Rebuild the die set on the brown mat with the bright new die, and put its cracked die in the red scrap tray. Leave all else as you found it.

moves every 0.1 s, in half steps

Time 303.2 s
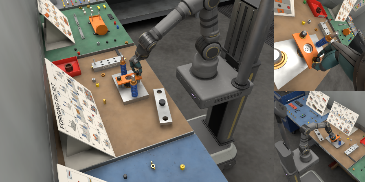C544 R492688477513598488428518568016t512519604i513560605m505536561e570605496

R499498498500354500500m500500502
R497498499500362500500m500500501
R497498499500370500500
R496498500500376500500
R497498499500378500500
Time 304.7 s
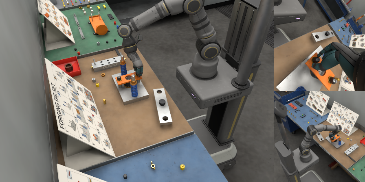C544 R492687477490598515555518419016t512519604i513560605m505536562e554610498

R502500504499354498500
R500500504499354498500
R499500503499368498500t500504500i500497500
R498500501499410498500t500505500i500495500
hold
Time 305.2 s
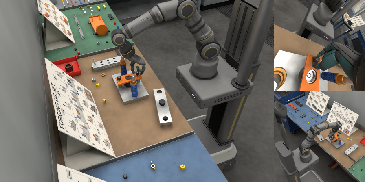C544 R492687477483599502598517491011t513523604i513557605m505536562e546614496

Rt500504500i500495500
Rt500504500i500495500
Ri500495500
Rt500504500i500500499
Rt500504498i501494498
Rt501511496i502487496m500500498
Rt502517493i503481493m500500497
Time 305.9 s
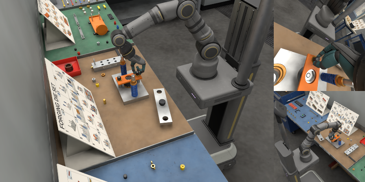C544 R492688477483599502598517493005t513527604i513553605m505537562e546615495

Rt502517494
R500498500501534502500m500500497
R500498500501582502500
R499498498501628502500m500500497
R497498499500650500500
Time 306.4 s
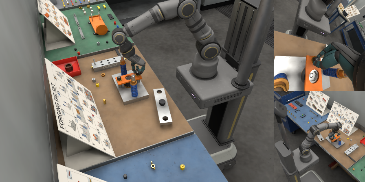C544 R492688477484598508590518461004t512527604i513551605m505537557e547613497

R497498497500658500500
R496498500500660500500t503518494m500500498
R496498500501660502500
R496498502499660503500
R496498502499660503500m500500498
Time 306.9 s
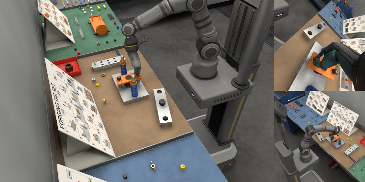C544 R492688477500598519505519402004t512527604i513551605m506537555e560607499

R496498502499660503500
R497500503501656502500
R497500503501646502500
R499498503499638503500
R499498503499630503500
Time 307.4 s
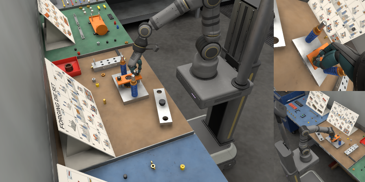C544 R492688478516598510417519448004t512528604i513552605m506537553e575604499

R499498503500628504500
R501500502502626504500
R501500502502630504500
R501500502503636501500
R501498502503646501500
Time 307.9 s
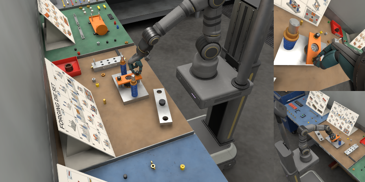C544 R492688478517598494408518534004t512528604i513552605m506537553e576604498

R501500502503652501500
R501500502503658503500
R501500502503646503500
R501500502504618500500
R501498502503590501500
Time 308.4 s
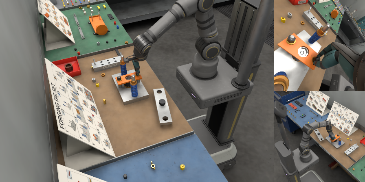C544 R492688478503598483480517597004t512528604i513552605m506537553e562607494

R500498500502572499500
R500498500500566500500
R500500500500564500500
R500500500500564500500
R502498499500564500500
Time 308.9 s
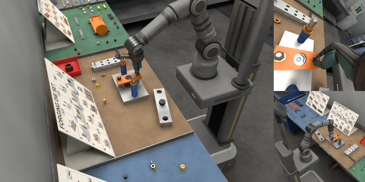C544 R492688478495599484528517594004t512528604i513552605m506537553e555610492

R500498500500564500500t505517494i503483494m500501499
R500498500500564500500
R500498500500564500500
R500500500500564500500
R500500500500554500500
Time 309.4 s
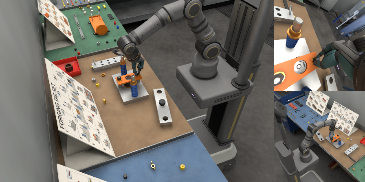C544 R492688478488599488567517573004t512528604i513552605m506538552e550612491

R500500500500536500500
hold
hold
hold
Rt507517493
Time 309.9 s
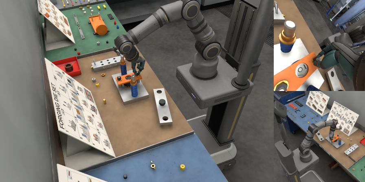C544 R492688478486599490577517561004t511528604i513552605m506538552e549613491

Rt506514495i502486495
Rt502505499i500495499
Rt499500500i500501500
Rt500499500i500501500
Rt500499500i500502500
Rt501498500i500502500
R498496501t501494500i500505500m500500501
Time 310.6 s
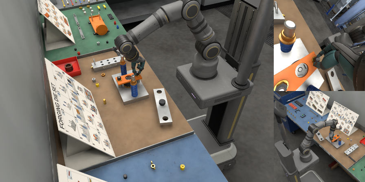C544 R492688477486599490577517561009t511525604i513555605m506538552e549613491

R498476501i500505500m500499505
R500450500t501495500m500499507
R507420490500498500500t501498500m500499506
R514404478500494500500t501499500m500500505
R520416471499474498500
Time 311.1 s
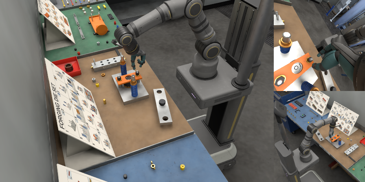C544 R493675475486599490576517563016t512519604i513560605m506536561e552612491

R520442471501452497500
R520466471501434497500m500500501
R519480469502426499500
R522486466502422499500i499500500
R524492462502422499500
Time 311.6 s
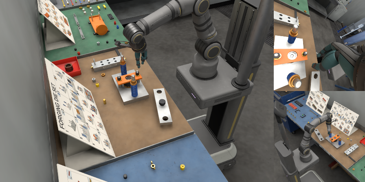C544 R498669469493599486540516590016t512519604i513560605m506536562e558609491

R525496460504422498500
R526498457502422499500
R526500457502422499500
R528500456502422499500
R528500456502424499500
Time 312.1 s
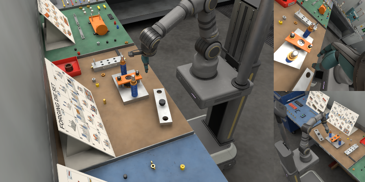C544 R503669460502599486487514598016t512519604i512560605m506536562e566606491

R529500453502424499500
R527498454500424500500
R527498454500422500500
R528500456500422500500
R529502458500422500500
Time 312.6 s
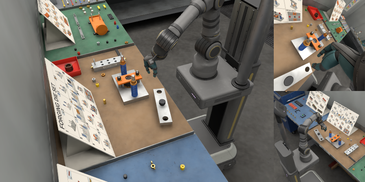C544 R509669450509599490438513577016t512519604i512560605m506536562e575604493

R527504459501422502500
R525504460501422502500
R523508463501424502500
R522512466500424500500
R521516468500424500500
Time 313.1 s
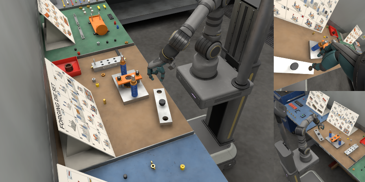C544 R515670442512599497406512533016t512519604i512560605m506536562e582604497

R519518469500424500500
R522532466498430501500
R524550462498442501500
R522576466498462501500
R518596472
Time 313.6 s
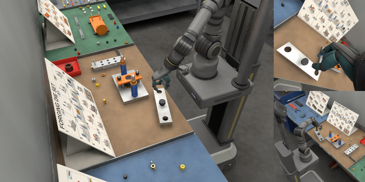C544 R519680435511599502401511492016t512519604i512560605m506536562e585604499

R510596484
R506582493
R502552499
hold
hold
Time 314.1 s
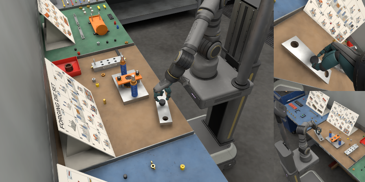C544 R520693434511599502401511491016t512519604i512560605m506536562e579604494

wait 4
R496500502
hold
hold
Ri500501500m500500501
Rt500494501i501507501m499501506
Rt500483502i503517502m498509527
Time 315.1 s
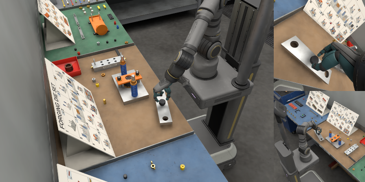C544 R520693434511599502401511491022t512516605i513565606m505536566e579604494

Rt501475500i505523500m497529539
Rt501477498i505518498m499544535
Ri505512497m501540516
Rt500493498m503527503
Rm502514499
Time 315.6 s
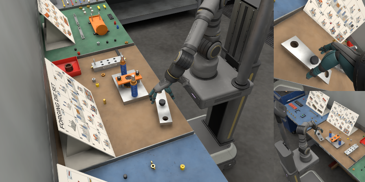C544 R520693434511599502401511491080t513490604i520587605m505585606e579604494

hold
R496502502t500506501i500498500m500497500
R496518502t500509501i500492500m500490500
R494538501i500489500m500488500
R494554501t500506500m500495500
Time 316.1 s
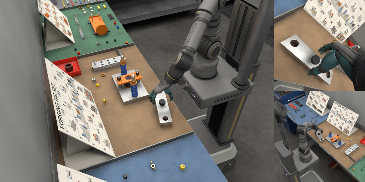C544 R520696434511599502401511491067t513498604i520577606m505579605e577604494

R496560500t500505500i500498499m500496500
R498552501
R501542502t500510501i500496501m500493500
R499526503t500504500i500495500m500496500
Rt500504500i500495500m500495500
